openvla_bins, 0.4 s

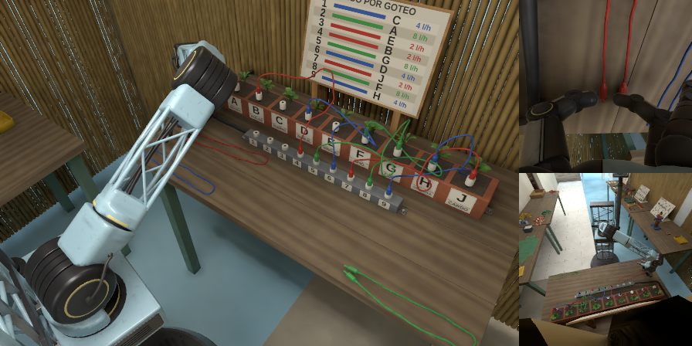R -239 -162 1463, -2 80 60, -48 52 -71, 22, tips 0 -24 158, 30 124 157, 0 22 160, -30 125 157. Base. Camera 953, -6 -69 -72

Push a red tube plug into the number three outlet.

129 139 138 128 128 128 38 128 128 128 128 128 128 128 128 128 128 128 128 128 128 128
